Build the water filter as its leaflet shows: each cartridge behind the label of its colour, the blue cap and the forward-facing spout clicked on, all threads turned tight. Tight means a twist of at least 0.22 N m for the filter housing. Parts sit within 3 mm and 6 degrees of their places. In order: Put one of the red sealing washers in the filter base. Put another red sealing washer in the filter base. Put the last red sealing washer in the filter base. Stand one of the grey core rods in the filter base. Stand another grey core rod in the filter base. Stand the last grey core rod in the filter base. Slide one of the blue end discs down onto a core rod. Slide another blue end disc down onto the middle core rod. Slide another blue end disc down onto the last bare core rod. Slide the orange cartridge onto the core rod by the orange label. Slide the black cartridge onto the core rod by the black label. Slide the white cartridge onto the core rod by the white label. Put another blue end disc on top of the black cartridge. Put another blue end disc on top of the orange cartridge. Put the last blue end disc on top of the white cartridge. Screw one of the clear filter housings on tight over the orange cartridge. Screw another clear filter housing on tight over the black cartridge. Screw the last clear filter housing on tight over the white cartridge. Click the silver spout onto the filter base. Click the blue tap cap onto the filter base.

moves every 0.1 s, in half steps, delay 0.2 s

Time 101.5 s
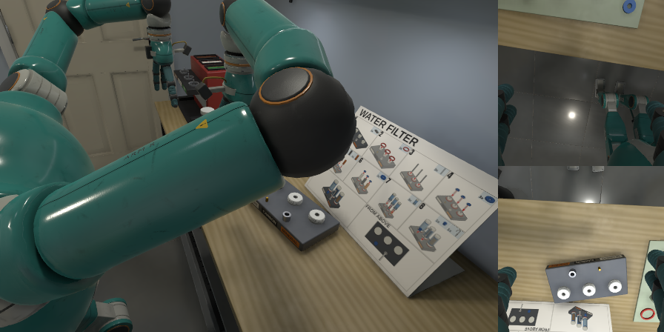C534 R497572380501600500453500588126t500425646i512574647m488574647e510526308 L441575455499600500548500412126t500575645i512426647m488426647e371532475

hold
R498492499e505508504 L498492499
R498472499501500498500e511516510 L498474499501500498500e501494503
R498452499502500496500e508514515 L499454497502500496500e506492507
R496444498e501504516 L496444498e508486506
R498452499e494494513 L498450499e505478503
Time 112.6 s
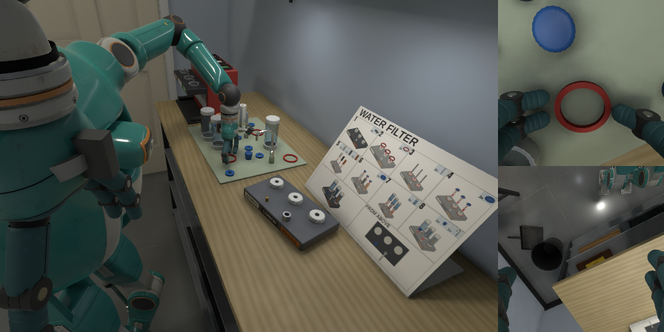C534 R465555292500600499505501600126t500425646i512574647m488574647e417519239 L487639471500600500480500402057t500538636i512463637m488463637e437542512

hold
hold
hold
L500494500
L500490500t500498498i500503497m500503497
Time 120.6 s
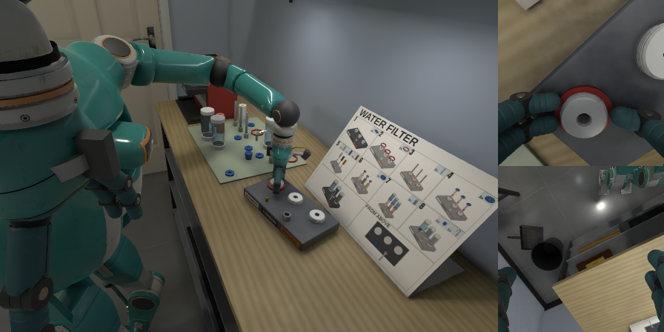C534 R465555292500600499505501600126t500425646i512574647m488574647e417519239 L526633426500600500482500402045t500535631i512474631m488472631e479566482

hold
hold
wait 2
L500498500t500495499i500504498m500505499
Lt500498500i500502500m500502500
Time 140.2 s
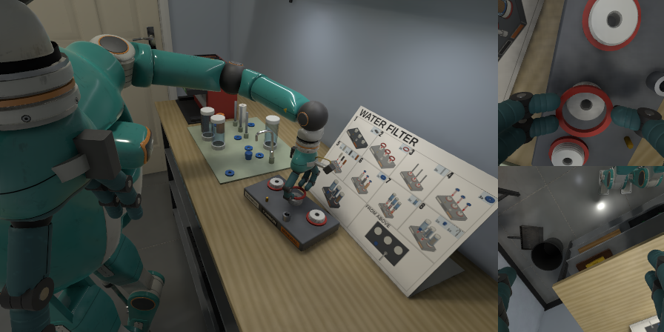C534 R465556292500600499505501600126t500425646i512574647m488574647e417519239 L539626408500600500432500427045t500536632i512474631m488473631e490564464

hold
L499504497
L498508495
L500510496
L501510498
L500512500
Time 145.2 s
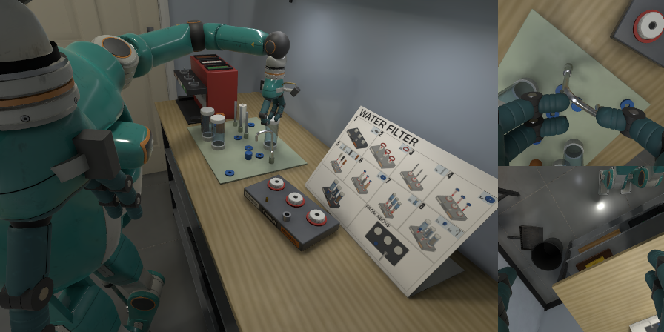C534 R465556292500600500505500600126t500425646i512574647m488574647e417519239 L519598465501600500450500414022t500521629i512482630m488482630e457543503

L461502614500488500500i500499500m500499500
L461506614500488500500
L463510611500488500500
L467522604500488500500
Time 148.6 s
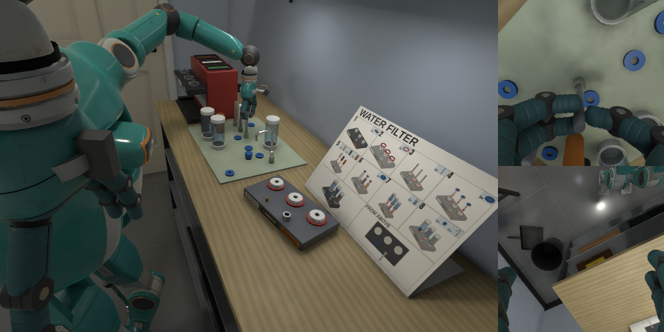C534 R465556292500600499505501600126t500425646i512574647m488574647e417519239 L502617512500600500467500406001t500511629i512493630m488492631e432533511

L500468500
L500478500
hold
hold
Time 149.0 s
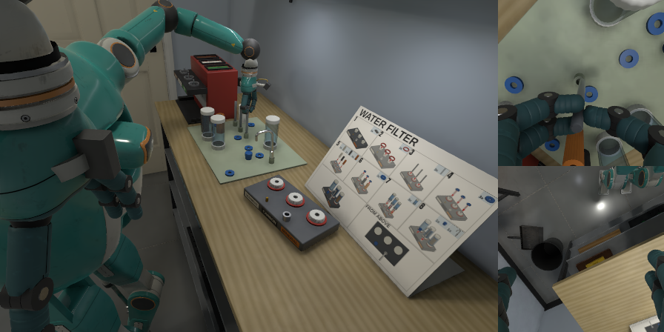C534 R465555292500600499505501600126t500425646i512574647m488574647e417519239 L502611512500600500467500406000t500510629i512495630m488493631e431531511

hold
L502476496
L503448493
L506426483
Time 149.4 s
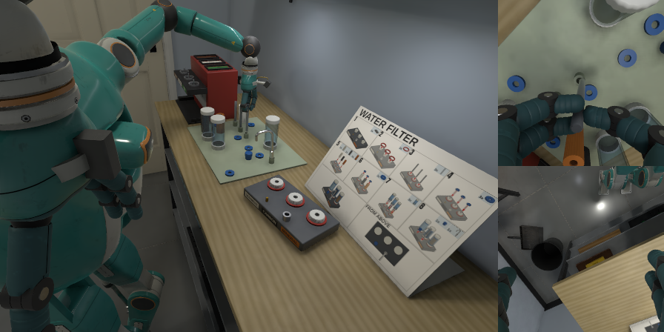C534 R465556292500600499505501600126t500425646i512574647m488574647e417519239 L502610512500600500467500406000t500510629i512495630m488493631e431531511

L509416471
L517418455
L522428440
L528440422
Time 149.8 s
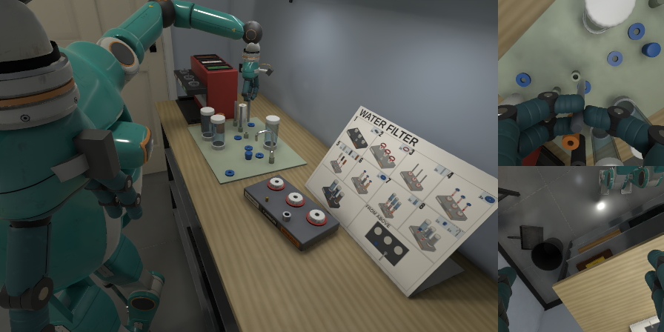C534 R465555292500600499505501600126t500425646i512574647m488574647e417519239 L504596508500600500467500406000t500510629i512495630m488493631e430527510

L533450412499498502500e553518492
L536462400e563522488
L540470393
L541484391
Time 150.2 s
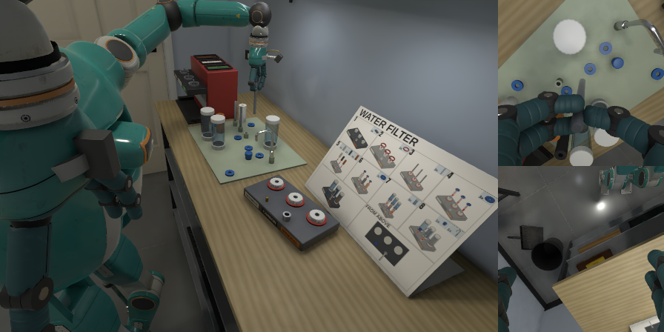C534 R465556292500600499505501600126t500425646i512574647m488574647e417519239 L509583493500600500467500406000t500510629i512495630m488493631e437530510

L541492389498498499500
L540498386
L540502386
L540506388
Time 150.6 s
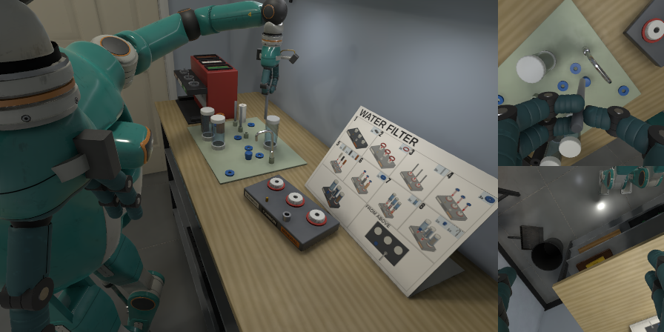C534 R465556292500600499505501600126t500425646i512574647m488574647e417519239 L518578470500600500468500405000t500510629i512495630m488493631e454536504

L541510389e576500437
L541510389500498500500e570492431
L539508390
L540512388
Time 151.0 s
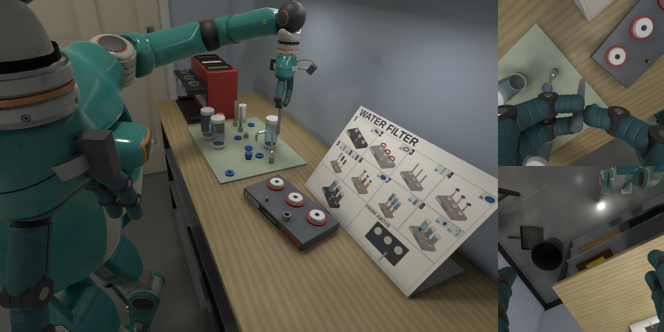C534 R465556292500600499505501600126t500425646i512574647m488574647e417519239 L527579446500600500468500405000t500510629i512495630m488493631e472540492

L540516388
L541520389
L541524391
L539534394498498499500
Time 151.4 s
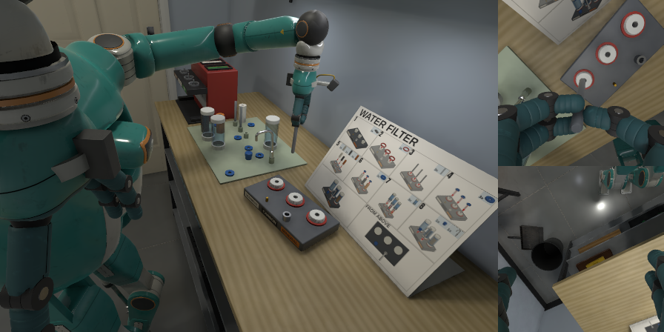C534 R465556292500600499505501600126t500425646i512574647m488574647e417519239 L535582422500600500469500405000t500510629i512495630m488493631e486541474

L535546402
L529560419
L524568436501500498500
L513562462
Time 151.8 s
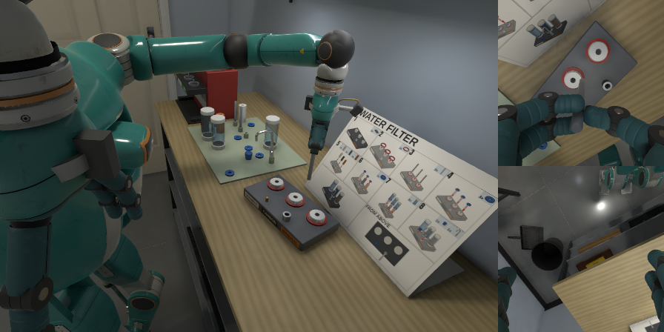C534 R465556292500600499505501600126t500425646i512574647m488574647e417519239 L544589399499600500470499405000t500510629i512495630m488493631e495544454

L506552483
L502530496
L501510498
hold
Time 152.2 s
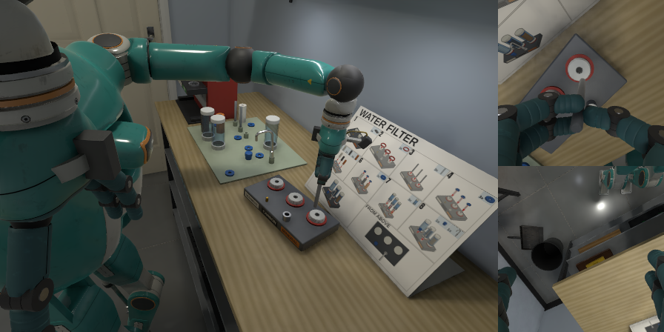C534 R465556292500600499505501600126t500425646i512574647m488574647e417519239 L547602390500600500470500405000t500510629i512495630m488493631e497550444

hold
hold
L503502504
L507506503
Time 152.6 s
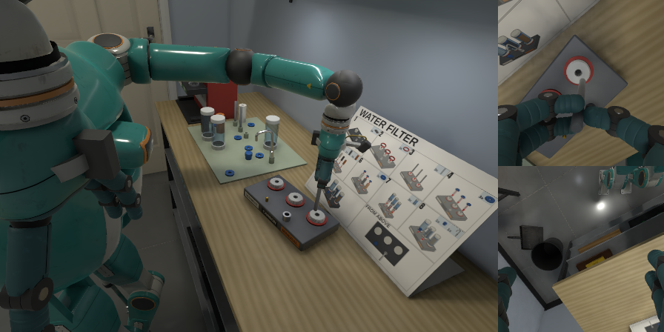C534 R465556292500600499505501600126t500425646i512574647m488574647e417519239 L547603390500600500470500405000t500510629i512495630m488493631e497551444

L509508504
L507508503
L505508503
L504510502
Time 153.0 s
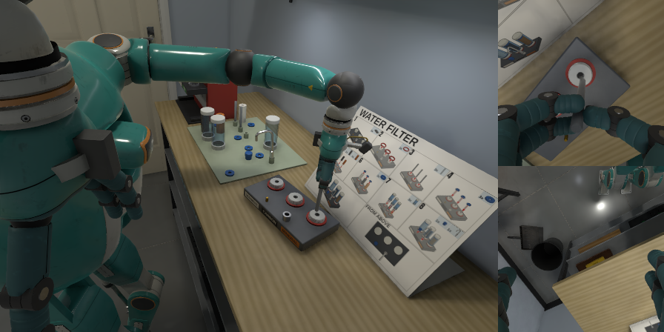C534 R465556292500600499505501600126t500425646i512574647m488574647e417519239 L549604390500600500470500405000t500510629i512495630m488493631e497551444

L502510501
L502510501
L502510501
L502512501
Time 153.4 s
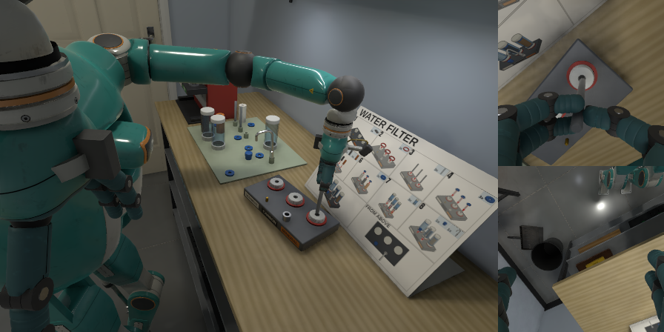C534 R465556292500600499505501600126t500425646i512574647m488574647e417519239 L549606391500600500470500405000t500510629i512495630m488493631e497552443

L501510498
L502510496
L503508495
L503508495
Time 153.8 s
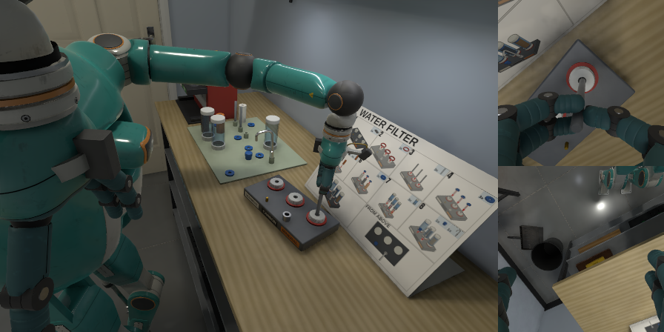C534 R465556292500600499505501600126t500425646i512574647m488574647e417519239 L550609390500600500470500405000t500510629i512495630m488493631e497553443

L503508495
L503508495
hold
L501502498
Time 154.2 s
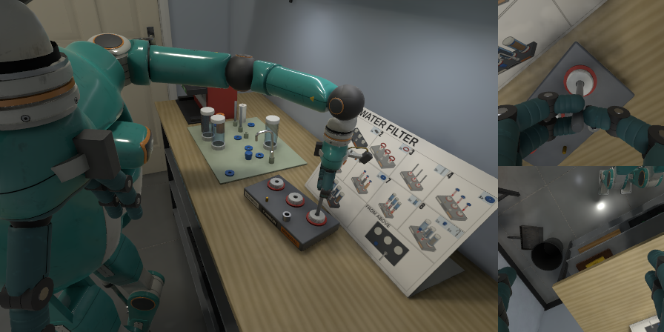C534 R465556292500600499505501600126t500425646i512574647m488574647e417519239 L550611389500600500470500405000t500510629i512495630m488493631e497554442

hold
hold
L499504502
L500510500
L500512500t500499499i500499500m500501499
